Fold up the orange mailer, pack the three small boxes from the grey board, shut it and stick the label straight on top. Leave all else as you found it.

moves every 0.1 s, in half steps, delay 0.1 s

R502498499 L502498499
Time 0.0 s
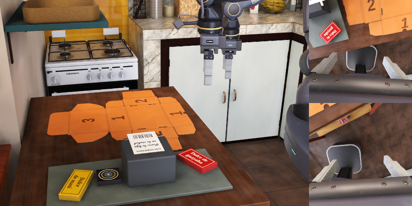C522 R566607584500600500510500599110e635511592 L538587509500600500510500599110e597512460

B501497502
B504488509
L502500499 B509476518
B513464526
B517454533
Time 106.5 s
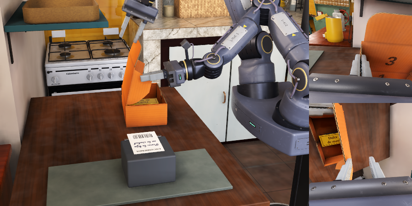C522 R479572570459591494410459488040e563513621 L489596539402513487487500599002e598550591

R532524503502500493500
R530530504502500491500
R524532503502500491500
R517536501502500491500
R513538500502500491500
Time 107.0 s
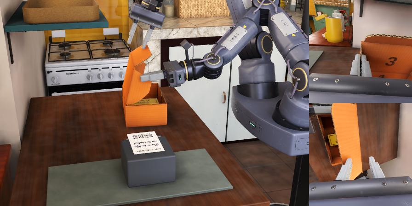C522 R485578570465593495407464488040e565512623 L489596539402513487487500599002e598550591

R508538500502500493500
R504534501501500496500
R502522499
R500510500
hold
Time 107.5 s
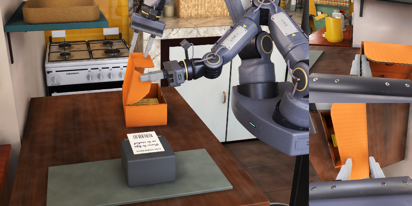C522 R486586571469595496406469488041e563513622 L489596539402514487487500599002e598550591

hold
L502500499500500500528
hold
hold
hold
hold
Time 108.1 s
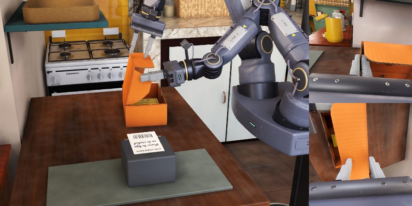C522 R486586571469595496406469488041e563513622 L489596539402513487487500599010e598550591

hold
hold
Le497484490
Le494470481
L506498498e495464476
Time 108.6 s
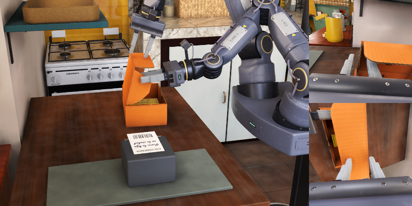C522 R486586571469595496406469488041e563513622 L489596539402514487487500599030e598549591

L531506499501500498500e511464480
L559514501502502491500
L571516502502502472500
L565516500504502451500
L552516493508500435500
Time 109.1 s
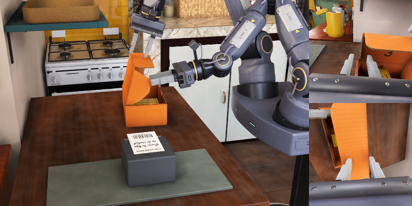C522 R486586571469595496406469488041e563513622 L499599540403523488488500599030e604536584

L544516487508500429540
L529516479493514433540
L514518471477534442540
L499522461466546449540
R500500500500500500500 L489524457463550453532
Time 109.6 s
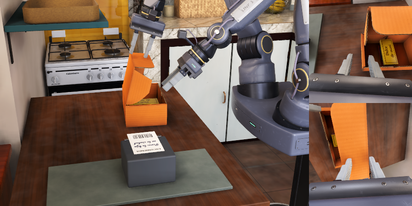C522 R486586571469595496406469488041e563513622 L508604536430571494501509600044e607509541

L485522469472556462500e438508395
R502500499 L484520488488562474500e448516409
L482518503501566481500e449524406
L482516509508566485500
L479518513511568486500
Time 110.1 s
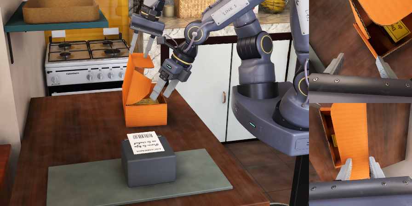C522 R486586571469595496406469488041e563513622 L503609530455589508554520582076e592511512

L477520515511572488500
L476520518513576488500
L479518514514580485500
L484518511513574488500
L488520510507546494500
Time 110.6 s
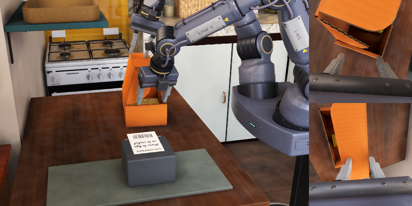C522 R486586571469595496406469487041e563513622 L497614534483590540595504531076e574525494

L490522509
L492524509500502500500
L495524506
L499514502
L501514502
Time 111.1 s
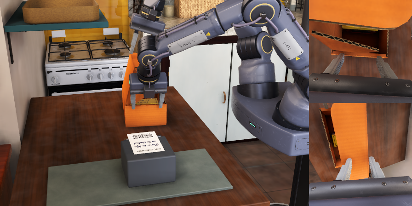C522 R486586571469595496406469488041e563513622 L494619536494589546599501511076e566532492

hold
hold
R506516498501502496500
R515532500502502491500
R523546500499502498500
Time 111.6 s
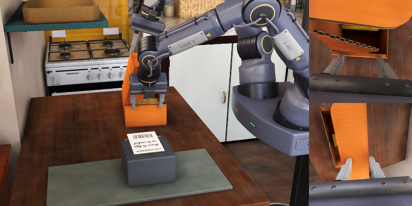C522 R487587571471596497405470488041e563513621 L494619536494589546599501511076e565533492

R530552502498500509500
R532564501498500513500
R521572500498500515500
R513558500497500518500
R511546501496500516500
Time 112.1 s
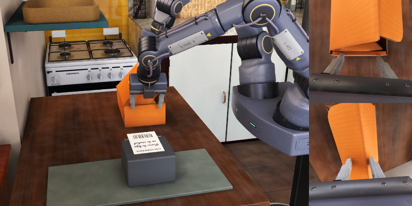C522 R493600571464593496407464489041e566512622 L493619536493589546599502512076e566533492

R508538500496500516500
R510534499497500518500
R512530499497500518500e517492472
R514528498498500515500
R514524498
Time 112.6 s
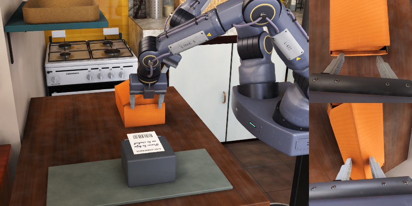C522 R496610572451587494414450489041e569511619 L493619536492589546599502512076e566533492

R511520501499500498509
R509510502500500485500
R509502502503500474521
R511500503504500465500
R515502502504500463500
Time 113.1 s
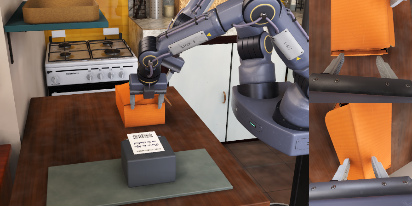C522 R499614572457590495411456489058e567511618 L493619536492589546599502512076e566532492

R513506500502500466500
R510512499502500470500
R506518500502500479500
R504520501502500487500 L508508500
R502520501500500494500 L511492488
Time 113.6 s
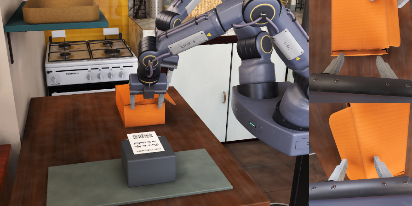C522 R502616572483599498402483488062e558515619 L493619536492589546599502512076e566532492

R502514499499500498460 L517474472498498492460
R504490493498502501500 L530468439493484492460
R505470482494508500500 L546472407486470489460
R504468463475528499500 L559478389483464486500
R499482448454546499500 L562480386485466486460
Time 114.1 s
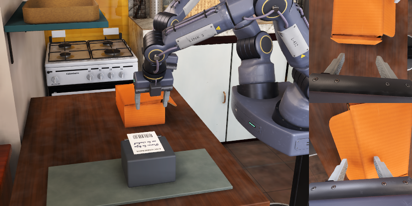C522 R502616570486599497401486490062e558516619 L499614524493591541597498522068e574527489

R495492439445554497500 L560482386486466487460
R490492432443558498500 L558482387484466488461
R490490430443558498500 L560480386484466488500
R489488428443558498500 L562480384486466487500
R489488428443556498500 L562480384485466486500
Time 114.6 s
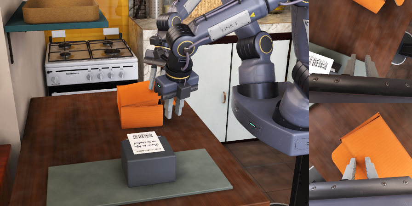C522 R500613554477589461410496543022e559515623 L515609493493596526585492553015e590519486

R489488426444558500500 L562480384485466486500
R486488431444558500500 L560480386484466488500e523492501
R486486431444556500500 L562480386484466488500
R486488431443554498500 L561478388486466487500
R486488425441552499500 L560478386486466487500
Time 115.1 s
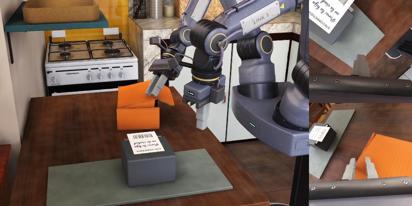C522 R497609535451563440443529577022e557517616 L531604462499599511563492578000e599516485

R485488415437548498500 L558480391484468488500
R483488407433544499500 L553482405486472489500
R483488401431544499500 L535488442491482492500
R482488397431544499500 L513496480
R483490399429542500500
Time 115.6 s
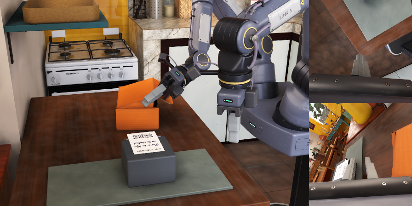C522 R492607512425530441478573565022e544529597 L545600437507600501539496592000e600517483

R484492405431542499500
R489504420435542498500
R493520440441540499500
R495544468454534499500
R499556490466528498500
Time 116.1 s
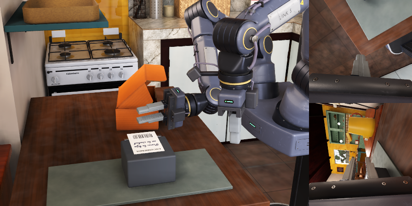C522 R489609489406503465497599516022e540555569 L545600437507600501539496592000e600517483

R501542502479516498500
R501514504492506500500
R501498502
hold
L502498501
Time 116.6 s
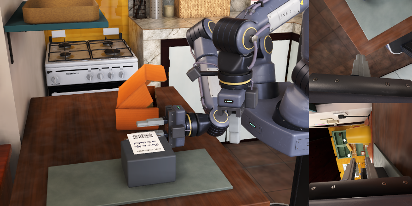C522 R488617488402500478500600500022e541567561 L545600437507600501539496592000e600517483

hold
R501496504
L501496504
hold
R501498504
hold
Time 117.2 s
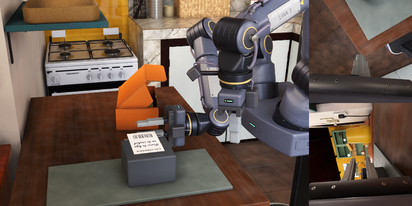C522 R488617488402500478500600500022e541567561 L545600437507600501539496592000e600517483

hold
R506466507513486500500
R510436512528470502540
R514418527537460504540
R522424539542456502540 L498498509501502502540
R528430552552452501540 L481498541506512505540
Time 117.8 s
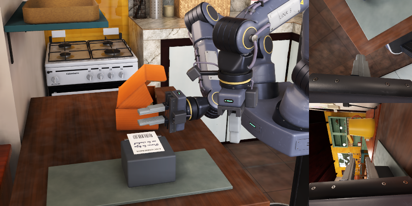C522 R490606490408503461497599516031e540552571 L545600437507600501539496592000e600517483

R533440563558450500540 L461498580511526509540
R536446573560448499540 L445498610514536511540
R538446579563448500500 L437498625517540514540
R533456570556454500500 L441498618514538513540
R529462562552456499500 L446500608514536513527
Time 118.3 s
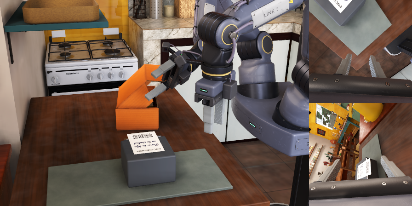C522 R498591507433531433479579558099e550522605 L534600457501600510560492579049e600516485

R523472556548458498500 L448500601514536513500
R517476551543456498500 L450500598516536512500
R513482550541456498500 L450502598516536512500
R509490558544450500500 L441510603516536512500
R507496565548442500500 L431520612516538512500
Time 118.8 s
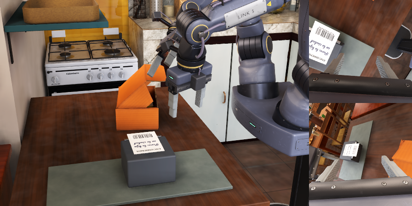C522 R503584521460561431452550572099e572510613 L520600484496597523584491554076e595517486

R500504571550438500500 L422528611514536513500
R496510572552436499500 L418536610514536513500
R492512573551434497500 L417542608516538512500
R490514572549434498500 L418544603516538512500
R487514570549434498500 L433538584514530511500
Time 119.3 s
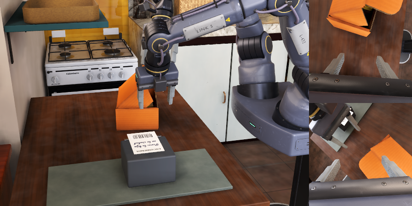C522 R503584539494587452416521549099e567512612 L499608513497592538598495521076e574527488

R487514570550436500500 L454532562509522510500e446542520
R490514565548440500500 L473526537506512507500
R490514559542446500500e474522455 L487524520
R491524555529462500500e482514476 L497524509
R496536556e491504505 L498524509
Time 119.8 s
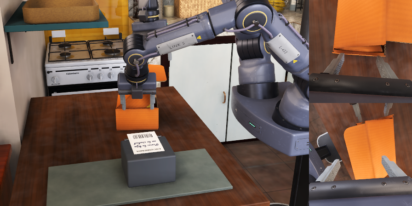C522 R499587557510599494401510503099e559517603 L487617528499589545600500503076e561537492

R498532544 L500516506
R500514521
hold
hold
L501512502
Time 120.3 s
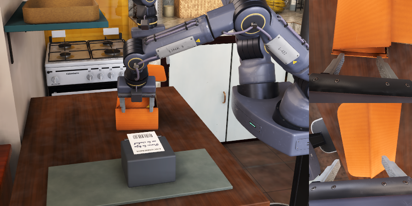C522 R498593565510599500401510496099e558517604 L487619528498589546600500504076e560538492

hold
hold
R500500500
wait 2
R500512500
R498526501
R496534499
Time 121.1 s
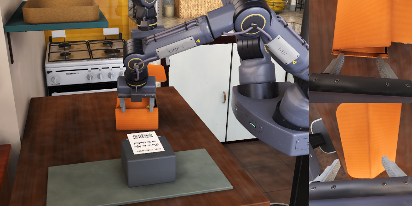C522 R498595565510599500401510496099e557518604 L487619528498589546600500504076e560538492

R496530499
R494520500
R492508502
R492504502501500502500
R492508502500500508495
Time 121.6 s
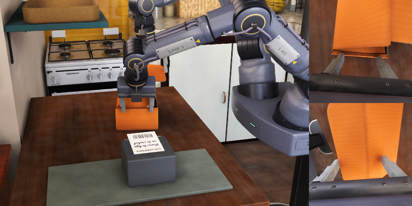C522 R496601564510599500401510496099e555519603 L487619528498589546600500504076e560538492

R488512501499500517500
R484512501498500521488
R484514501499500525500
R484514501500500527482
R485520500500500527500
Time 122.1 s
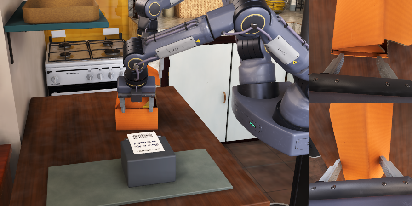C522 R492603564491600499400491496086e558517603 L487619528498589546600500504076e560539492

R488528501499500525490
R485528500500500523490
R488530501501500518490
R488530501501500516490
R494530502500500508500
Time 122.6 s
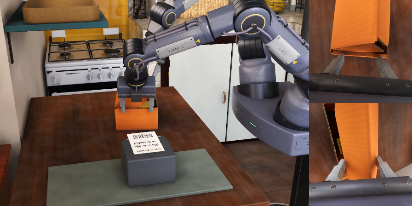C522 R487606564464593499407463496068e565514603 L487619528498589546600500504076e560539492

R505528503501500496500
R515524502500500485497
R520524503501500481496
R518526503502500479500
R509518503501500481500
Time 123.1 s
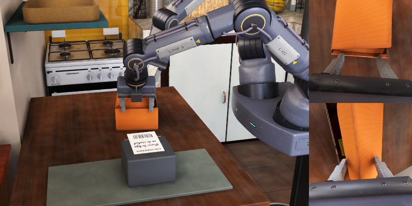C522 R489611564466594499406466496064e565514601 L487619528498589546600500504076e560539492

R509512503499500484500
L502512501
R503504503501502496500
hold
hold
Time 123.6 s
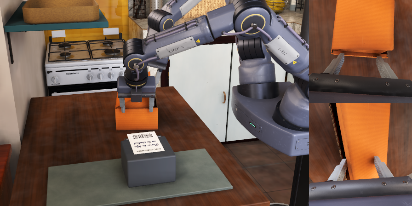C522 R490613564473596499404473496064e562516602 L487619528498589546600500504076e560539492

R501498502500500500500 L501498502500500500500
hold
hold
R502500501
hold
R502502501 L504502501
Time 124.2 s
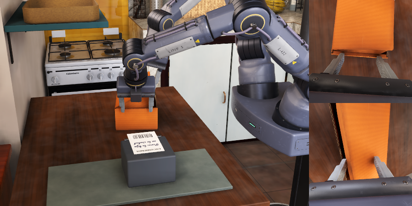C522 R490613564473596499404473496064e562516602 L486619529498588547600500504076e560538492

R505504503501500496500 L506510500498500499500
R507508502500500492500 L506514500496500499500
R509510503500500487500
R509510502500500485500
hold
R502504501501502496500
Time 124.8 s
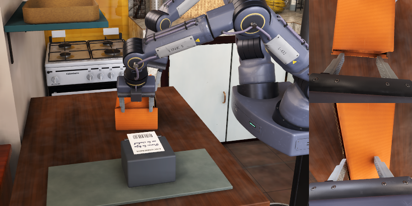C522 R491614564480598499402480496064e560517602 L486619528498589546600501504076e560538492

hold
hold
hold
R513498502500500494500
R526492503499502490500
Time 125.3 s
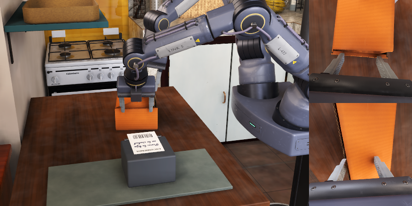C522 R492614564482598499402482496064e559517602 L486619528498589546600501504076e560538492

R534494502
R532502501
R521512500
R511518501
R506522500
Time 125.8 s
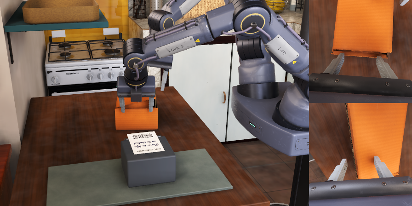C522 R498615564486599499401486497063e561516604 L486619528498589546600501504076e560538492

R504524501 L508510498
R502522501 L509494487
R502514499 L516476470498498499460
R504488493 L531466441493486496460
R505464482498504499460 L549472412485472492460
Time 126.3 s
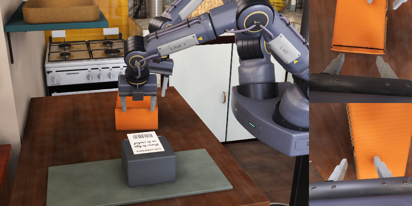C522 R498620564486599499401486497063e560517602 L488616524498589545600499505076e562537491

R503464460479524500460 L558478393483466491500
R497478440459548502460 L563480388484464488500
R491486428448560501464 L564480385484464488460
R491488421448558501500 L563480390484466488460
R490486417450558500500 L563478390484466488464
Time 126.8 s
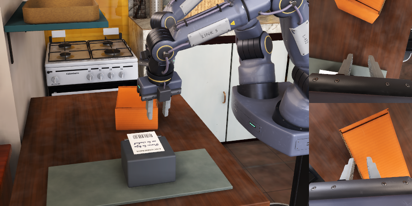C522 R497613550482595476407491534023e561515604 L504611496495595530593493537036e578526486

R490484415450556500500 L563480390484468488500
R488484416448556501500 L563480390484468488500
R488486416448558501500 L564478385484466488500
R491488421446554501500 L563478390485466490500
R489488422442550500500 L565478387484464488500
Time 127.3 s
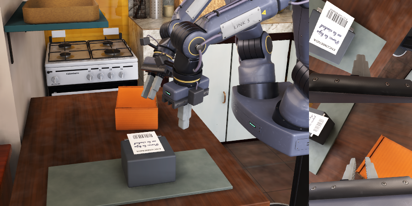C522 R494609528462578450437518576022e562516601 L521605466498599515576491564000e590520484

R490490430440546501500 L564480393484466488500
R490490432438544502500 L564478391484466488500
R492490431436544502500 L563478394485468490500
R490490432436542502500 L554482409487472491500
R490490432434542503500 L536488444490482495500
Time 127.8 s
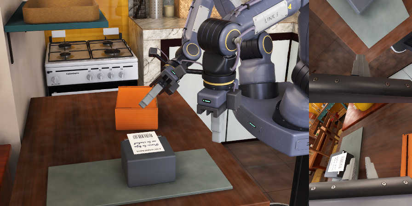C522 R491607508437545437470561574022e550524598 L537600437505600502552495585000e595520481

R491490434436542502500 L513494481
R493490440436544502500
R492494446436544502500
R493510456440544501500 L501500504
R496528466444544500500
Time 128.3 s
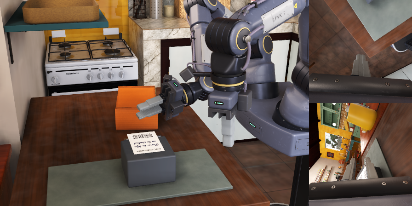C522 R489606492413511451492593535022e540544580 L540599432507600500547497588000e595520480

R501548481447544497500
R503552495455538497500
R503536503473524500500
R501512504
hold
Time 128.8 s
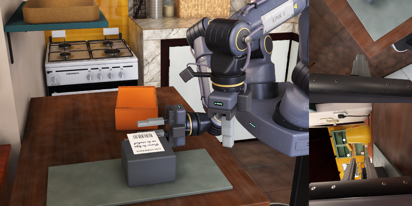C522 R488617488402500479500600500022e541566561 L540599432507600500547497588000e595520480

hold
R504498486
R508496471
R510496464
R507498469499500498478
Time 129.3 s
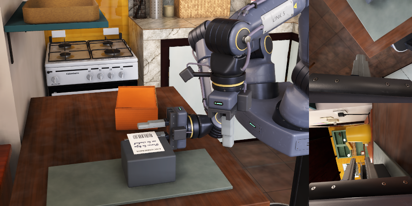C522 R489617484402500478500600500022e543568559 L540599432507600500547497588000e595520480

R506498479
hold
hold
hold
hold
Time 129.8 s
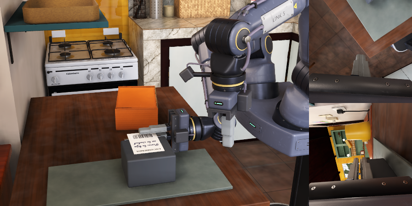C522 R490617480402500478501600500001e545570556 L540599432507600500547497588000e595520480

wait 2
R499500504
R499494511
R497486520
R496470522
R499454517
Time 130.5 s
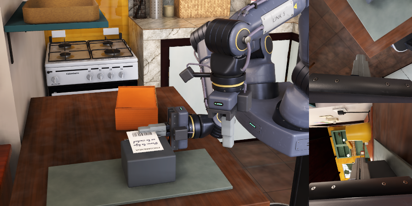C522 R489615482402501478501600500000e544569558 L540599432507600500547497588000e595520480

R500438529500506500500
R499430554500512500500 L498498509
R497452590500520500500 L478500544501494502500
R496486620501524502500 L455504586499486504500e490488528
R494504635500522500500 L441506611500482506500
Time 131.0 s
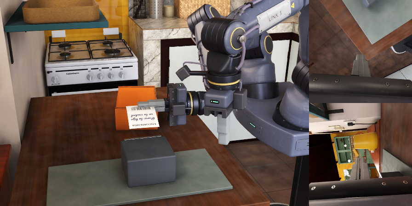C522 R489602497401501489501600500000e542556566 L537600438506600500545497589000e595520481

R493508633498514501500 L440506616500482508500
R493508633 L439506618500482508500
R491510632 L439506620500482508500
R491508632500502500500 L439508618502482508500
R492508629 L438508616502482508500
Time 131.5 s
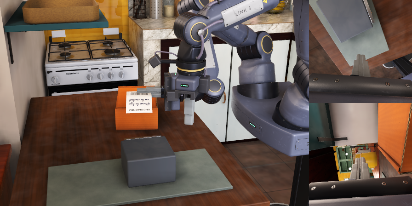C522 R486604531400500496500600500000e535547583 L520602468499600501529500596000e592517490

R492508628 L438506616500482508500
R492510628 L440506616500482506500
R493508619 L439508618502482508500
R494506600 L439508618502482508500
R497502561 L437506619500482508500
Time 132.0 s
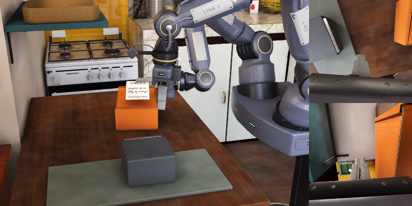C522 R484606563400500497500600500000e532540603 L503605499493600501513500599000e582518500

R500500521 L439506612500482508500
L441508611500482508500
L449506596502484508500
L468502562
L488500522501496502500
